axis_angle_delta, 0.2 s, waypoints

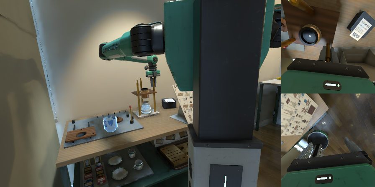R 480 -369 471, 0 0 -100, 0 -100 0, 110. L 607 259 253, 0 0 -100, 51 -86 0, 15. Base. Camera -578 164 461, 96 17 -22, 16 -98 -7

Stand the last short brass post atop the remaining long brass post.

right rotation: -0.33 -0.94 -0.12 0.1
left position: 0.0 0.0 -0.3; gripper: 0.0
base: 0.0 0.0 0.0
